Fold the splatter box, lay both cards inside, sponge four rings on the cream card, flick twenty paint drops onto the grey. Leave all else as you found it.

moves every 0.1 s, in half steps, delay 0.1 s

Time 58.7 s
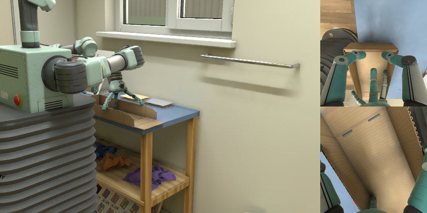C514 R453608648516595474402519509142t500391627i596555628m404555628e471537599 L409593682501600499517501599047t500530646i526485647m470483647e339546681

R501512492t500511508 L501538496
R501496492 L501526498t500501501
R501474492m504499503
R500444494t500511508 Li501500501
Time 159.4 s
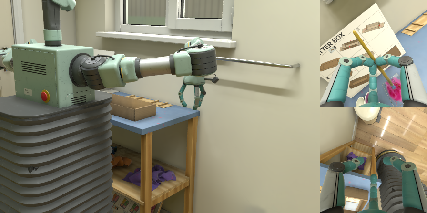C514 R537585592500600499423500436053t500465647i530517647m471517647e535529522 L363563762579537549553496416003t500513632i506496632m495495633e295553667

L502446494496496505500
L511446487492494510500
L525466480485488516500
L537488472479482522500
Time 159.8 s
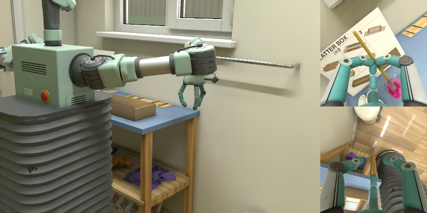C514 R536584592500600499423500436053t500465647i530517647m471517647e535529522 L363556762577541549555496417003t500513632i506496632m495495633e295551668

L545504468472478528500
L547508467471476530500
L547508467470474531500
L547508469470474531500
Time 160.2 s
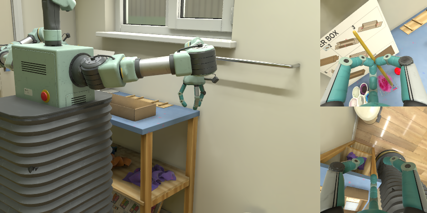C514 R537584592500600499423500436053t500465647i530517647m471517647e535529522 L370557757564559550565493425003t500513632i506496632m495495633e298549671

L547506469470474531500
L547506469470474531500
L547506467470474531500
L547508467469474531500
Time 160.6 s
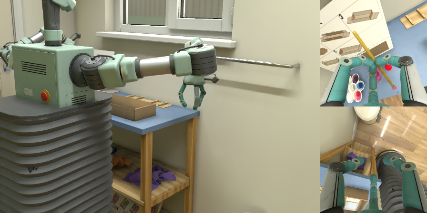C514 R537585592500600499423500436053t500465647i530517647m471517647e535529522 L378560752544577546577493437002t500513632i506496632m495495633e307547678

L543510467469470524500
L537512465469466520500
L527516465470462512500
L520520465470460505500
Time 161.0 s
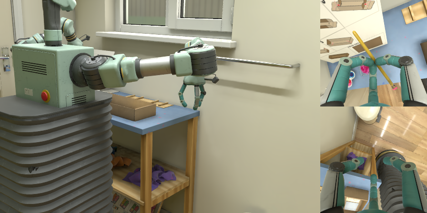C514 R537585592500600499423499436053t500465647i530517647m471517647e535529522 L384562747526589537588494452002t500513632i506496632m495495633e319542684

L513524466472460500500
L511524468473458498500
L510524469473458498500
L510524469473458498500
